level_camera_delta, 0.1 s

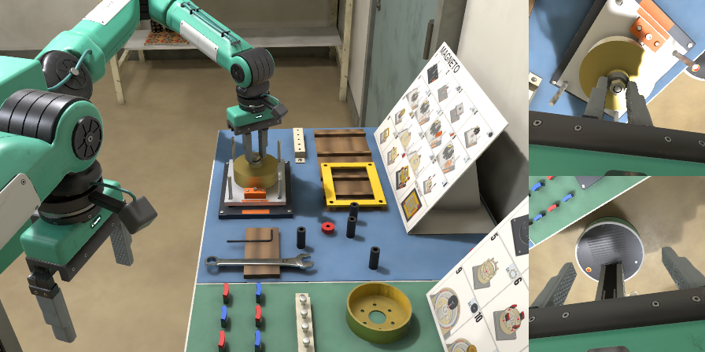R -202 446 427, 0 100 0, -31 0 -95, 110. L -35 641 1024, 0 100 -1, -89 0 -45, 24. Base. Camera 731, -1 57 82, 100 2 0

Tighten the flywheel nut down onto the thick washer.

R500500500500500500500 L500500500501443501500 B500500500
